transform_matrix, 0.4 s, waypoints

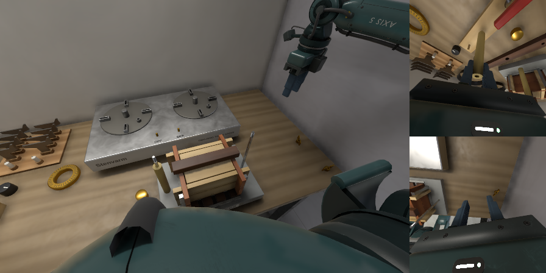R 450 -430 1038, 0 0 -100, 31 -95 0, 40. L 365 544 968, 36 21 -91, -50 87 0, 20. Base. Head -18 48. Camera 104 -24 1317, 64 -21 -74, -31 -95 0
right matrix: 0.951 0.308 0.003 0.450 0.308 -0.951 -0.001 -0.430 0.003 0.002 -1.000 1.038; gripper: 0.040
left matrix: -0.786 -0.500 0.364 0.365 -0.452 0.866 0.212 0.544 -0.421 0.002 -0.907 0.968; gripper: 0.020
base: 0.000 0.000 0.000
head: -0.314 0.836

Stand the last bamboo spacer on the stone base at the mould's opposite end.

left matrix: -0.830 -0.402 0.387 0.365 -0.364 0.916 0.171 0.514 -0.423 0.001 -0.906 1.052; gripper: 0.000
